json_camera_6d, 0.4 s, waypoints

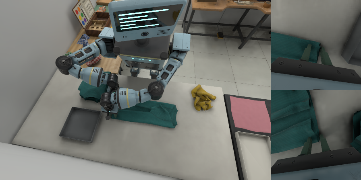R -141 65 1049, 6 62 78, -98 -12 17, 27. L -166 189 975, 6 61 79, -98 -11 16, 31. Base. Camera 1741, -3 -52 -86
{"right": {"position": [-0.141, 0.065, 1.049], "rotation": [-0.200, 0.773, -0.603, -0.978, -0.120, 0.171], "gripper": 0.027}, "left": {"position": [-0.166, 0.189, 0.975], "rotation": [-0.187, 0.784, -0.592, -0.980, -0.110, 0.164], "gripper": 0.031}, "base": [0.000, 0.000, 0.000]}

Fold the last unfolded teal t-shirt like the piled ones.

{"right": {"position": [-0.138, 0.067, 1.050], "rotation": [-0.201, 0.777, -0.596, -0.978, -0.122, 0.171], "gripper": 0.019}, "left": {"position": [-0.162, 0.192, 0.976], "rotation": [-0.184, 0.783, -0.594, -0.981, -0.112, 0.157], "gripper": 0.018}, "base": [0.000, 0.000, 0.001]}
